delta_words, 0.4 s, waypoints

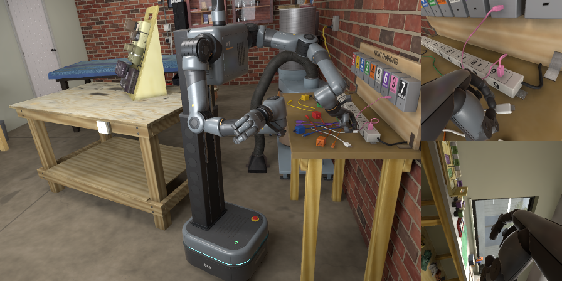R 41 383 881, -85 49 -21, -5 -47 -88, 16, tips 17 24 107, 26 69 109, 6 44 75, -13 40 67. L 581 534 1235, 27 90 -33, -66 -8 -75, 0, tips 17 -36 107, 24 -50 109, 6 -44 65, -13 -41 58. Base. Camera 1438, -3 39 92, 100 8 0

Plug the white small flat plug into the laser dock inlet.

R right 0 close 1t500500500i500500500m500500500r500500500 L left 21 up 75 away 5 tipnear 1 ccw 2t502491496i500508495m500499499r500499499 B500500500
